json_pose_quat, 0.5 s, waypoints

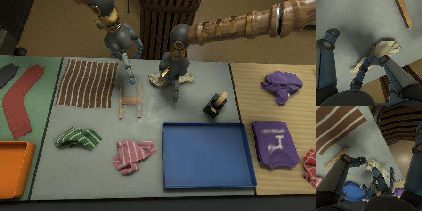R 383 -208 142, 0 25 -97, -17 96 24, 31, tips 0 -25 179, 146 0 157, 0 25 179, -146 0 158. L 449 -9 68, 0 0 -100, 16 -99 0, 0, tips 0 10 180, 116 0 177, -1 -8 180, -116 0 177. Base. Camera 890 -125 800, -37 7 -93, 1 100 7
{"right": {"position": [0.383, -0.208, 0.142], "rotation": [0.011, -0.085, 0.989, 0.123], "gripper": 0.031, "thumb": [0.000, -0.025, 0.179], "index": [0.146, 0.000, 0.157], "middle": [0.000, 0.025, 0.179], "ring": [-0.146, 0.000, 0.158]}, "left": {"position": [0.449, -0.009, 0.068], "rotation": [0.002, -0.997, -0.080, 0.000], "gripper": 0.000, "thumb": [0.000, 0.010, 0.180], "index": [0.116, 0.000, 0.177], "middle": [-0.001, -0.008, 0.180], "ring": [-0.116, 0.000, 0.177]}, "base": [0.000, 0.000, 0.000]}

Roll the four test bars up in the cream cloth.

{"right": {"middle": [0.000, 0.026, 0.179], "ring": [-0.145, 0.000, 0.158]}, "left": {"position": [0.443, -0.009, 0.073], "rotation": [0.003, -0.997, -0.077, 0.000], "thumb": [0.000, -0.018, 0.162], "index": [0.116, 0.000, 0.176], "middle": [0.000, 0.029, 0.151]}}
